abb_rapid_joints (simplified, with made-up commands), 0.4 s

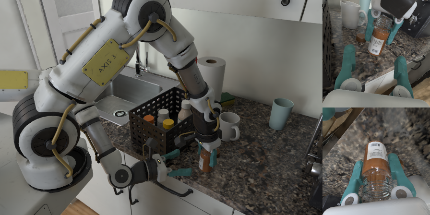R joints 37 42 -1 110 0 20 -1, 386 -431 62, 10 -8 -99, 61 79 0, 41. L joints -36 95 48 78 -7 -72 133, 330 -364 63, 70 -71 -9, -71 -70 0, 72. Torso joints 797. Camera -176 -520 600, 77 34 -54, 40 -92 -1
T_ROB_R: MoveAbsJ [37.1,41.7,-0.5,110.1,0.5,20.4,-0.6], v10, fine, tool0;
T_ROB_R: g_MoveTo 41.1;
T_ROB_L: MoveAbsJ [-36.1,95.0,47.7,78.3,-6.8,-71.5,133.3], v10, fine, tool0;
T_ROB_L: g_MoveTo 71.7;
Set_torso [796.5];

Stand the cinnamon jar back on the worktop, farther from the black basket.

T_ROB_R: MoveAbsJ [43.4,50.9,-1.8,88.1,2.3,33.0,-1.7], v300, fine, tool0;
T_ROB_R: g_MoveTo 1.5;
T_ROB_L: MoveAbsJ [-36.1,95.0,47.7,78.4,-6.8,-71.5,133.3], v10, fine, tool0;
T_ROB_L: g_MoveTo 72.0;
